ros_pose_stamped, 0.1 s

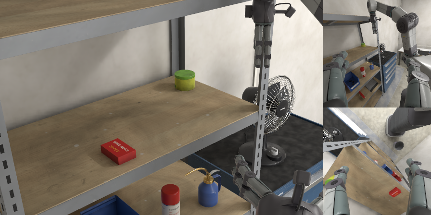R 330 -480 1661, 0 0 -100, 0 100 0, 126, tips 0 -75 146, 12 74 147, -12 74 147. L 350 80 1640, -8 -99 -7, -98 9 -15, 126, tips 0 75 145, 12 -74 147, -12 -74 147. Camera 480 660 2048, 10 -89 -44, -99 -10 -3
right_pose: {position: {x: 0.3297, y: -0.4804, z: 1.6613}, orientation: {x: 0.001, y: -1.000, z: 0.001, w: 0.000}}
right_gripper: {position: 0.1261}
right_thumb: {thumb_x: 0.0000, thumb_y: -0.0749, thumb_z: 0.1456}
right_index: {index_x: 0.0115, index_y: 0.0736, index_z: 0.1468}
right_middle: {middle_x: -0.0115, middle_y: 0.0736, middle_z: 0.1468}
left_pose: {position: {x: 0.3499, y: 0.0800, z: 1.6400}, orientation: {x: 0.455, y: -0.572, z: 0.500, w: 0.464}}
left_gripper: {position: 0.1261}
left_thumb: {thumb_x: 0.0000, thumb_y: 0.0752, thumb_z: 0.1454}
left_index: {index_x: 0.0115, index_y: -0.0741, index_z: 0.1465}
left_middle: {middle_x: -0.0115, middle_y: -0.0741, middle_z: 0.1465}

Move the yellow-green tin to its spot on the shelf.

right_pose: {position: {x: 0.3308, y: -0.4815, z: 1.6542}, orientation: {x: 0.014, y: -1.000, z: 0.005, w: -0.001}}
right_thumb: {thumb_x: 0.0000, thumb_y: -0.0729, thumb_z: 0.1466}
right_index: {index_x: 0.0115, index_y: 0.0716, index_z: 0.1478}
right_middle: {middle_x: -0.0115, middle_y: 0.0716, middle_z: 0.1478}
left_pose: {position: {x: 0.3496, y: 0.0797, z: 1.6397}, orientation: {x: 0.455, y: -0.572, z: 0.500, w: 0.464}}
